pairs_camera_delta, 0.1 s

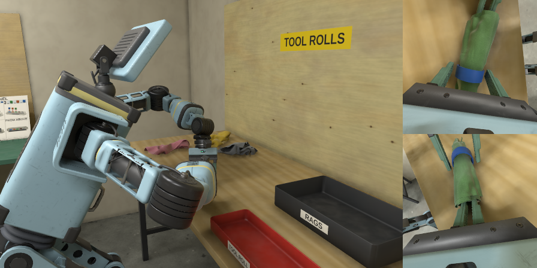R 0 217 1142, 7 44 89, 100 -1 -7, 11. L 9 177 1266, 1 99 -11, -100 2 3, 73. Base. Camera 501, -2 -97 -24

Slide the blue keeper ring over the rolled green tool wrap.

L: position x=+0 y=+0 z=-1 grip=+3 | base forward=+0 left=+0 turn_left=+0.0
